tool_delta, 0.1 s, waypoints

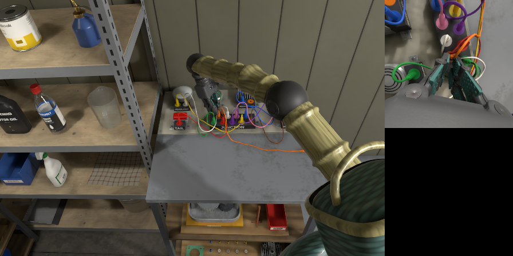R 13 951 985, 25 95 -17, -54 -1 -84, 11. Base. Camera 1845, -6 73 68, 100 9 0

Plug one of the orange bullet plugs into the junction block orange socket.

R496500513500499500489 B500500500
